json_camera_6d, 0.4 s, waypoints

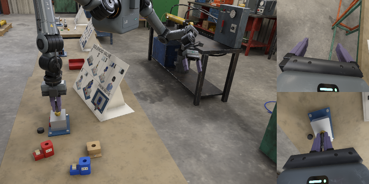R -358 70 984, -5 89 45, 97 -7 23, 12. L 341 -140 1393, 9 96 -27, -90 -4 -44, 94. Base. Camera 619, 5 -89 -45
{"right": {"position": [-0.358, 0.070, 0.984], "rotation": [-0.232, -0.452, 0.861, 0.972, -0.066, 0.227], "gripper": 0.012}, "left": {"position": [0.341, -0.140, 1.393], "rotation": [0.433, -0.282, -0.856, -0.897, -0.041, -0.440], "gripper": 0.094}, "base": [0.000, 0.000, 0.000]}

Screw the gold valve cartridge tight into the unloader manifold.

{"right": {"position": [-0.358, 0.073, 0.986], "rotation": [-0.248, -0.451, 0.857, 0.968, -0.074, 0.241], "gripper": 0.036}, "left": {"position": [0.341, -0.141, 1.393], "rotation": [0.433, -0.282, -0.856, -0.897, -0.041, -0.440], "gripper": 0.094}, "base": [0.000, 0.000, 0.001]}
